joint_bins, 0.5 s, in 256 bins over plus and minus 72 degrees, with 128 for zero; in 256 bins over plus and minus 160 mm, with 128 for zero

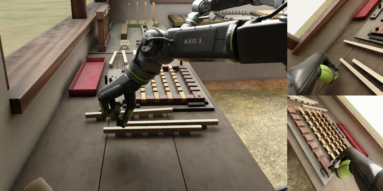R joints 96 71 -104 112 91 -44 -4, 456 -252 62, -1 0 -100, 71 70 -1, 0, tips 15 35 125, 16 58 126, 7 44 72, -10 41 63, -21 40 57. L joints 95 79 -106 108 65 -49 40, 484 388 48, -1 -1 -100, -100 -1 1, 0, tips 14 -38 123, 19 -48 125, 6 -44 68, -10 -41 60, -21 -40 55. Torso joints 372. Base. Camera 220 1016 378, 28 -89 -36, -95 -30 -1

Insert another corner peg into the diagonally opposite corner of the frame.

133 128 121 128 129 131 128 0 128 128 128 128 128 128 128 128 128 128 128 129 128 128 128 129 128 128 128 129 127 128 0 128 128 128 128 128 128 128 128 128 128 128 128 128 128 128 126 128 128 128
